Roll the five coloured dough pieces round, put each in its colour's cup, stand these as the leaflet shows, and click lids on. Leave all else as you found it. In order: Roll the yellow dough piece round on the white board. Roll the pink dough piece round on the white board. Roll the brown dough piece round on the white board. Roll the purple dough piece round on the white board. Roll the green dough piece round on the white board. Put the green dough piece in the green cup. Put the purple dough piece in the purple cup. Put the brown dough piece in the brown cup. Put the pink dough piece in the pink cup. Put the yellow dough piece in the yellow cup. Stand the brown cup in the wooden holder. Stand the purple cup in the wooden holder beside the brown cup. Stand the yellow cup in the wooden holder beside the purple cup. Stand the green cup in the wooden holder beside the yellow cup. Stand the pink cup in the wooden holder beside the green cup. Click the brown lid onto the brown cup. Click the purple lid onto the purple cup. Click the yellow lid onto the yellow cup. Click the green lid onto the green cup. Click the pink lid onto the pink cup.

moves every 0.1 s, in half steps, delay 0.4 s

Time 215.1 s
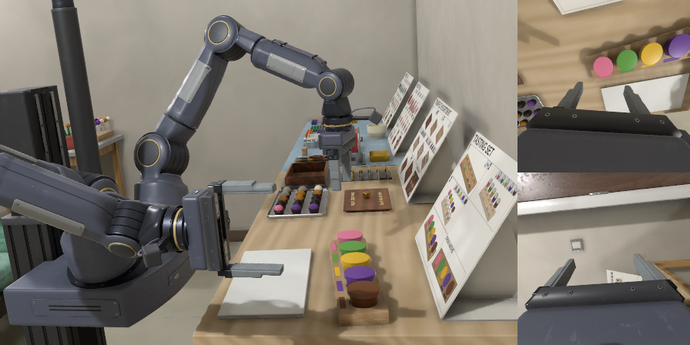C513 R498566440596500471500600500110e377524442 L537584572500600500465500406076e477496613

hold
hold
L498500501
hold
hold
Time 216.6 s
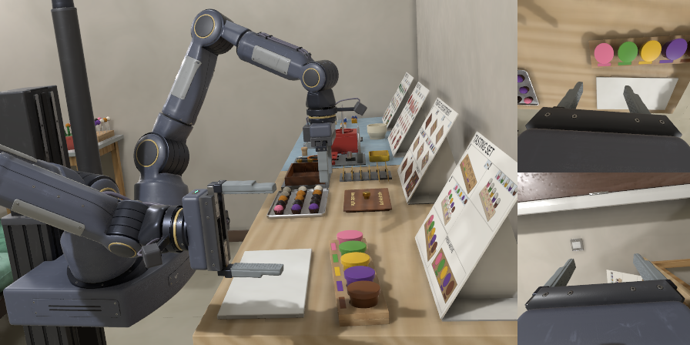C513 R498566440596500471500600500110e377524442 L530582573500600500478500402076e471493615

done
